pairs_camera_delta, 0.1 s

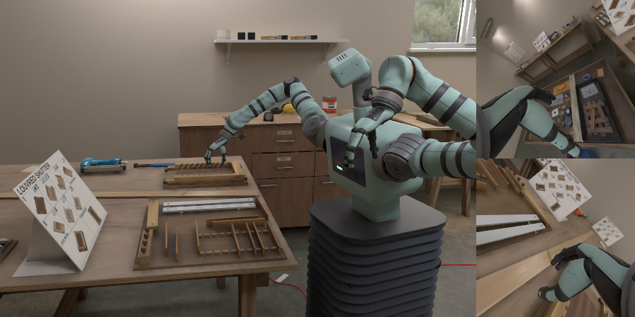R -94 22 1757, 1 97 25, -93 10 -34, 43, tips 13 11 105, 20 67 105, 5 67 105. L 269 1 875, 1 96 29, 77 -19 61, 81, tips 13 10 103, 18 -89 104, 3 -90 105. Base. Camera 1441, 0 -96 -28

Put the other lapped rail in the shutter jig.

R: position x=+0 y=+1 z=+4 rotation rx=-0.2 ry=+0.0 rz=+0.0 grip=+1 thumb thumb_x=+0 thumb_y=+0 thumb_z=+0 index index_x=+0 index_y=-1 index_z=+0 | L: position x=+0 y=-4 z=+5 rotation rx=-0.2 ry=+0.1 rz=+0.0 | base forward=+4 left=+23 turn_left=+2.4
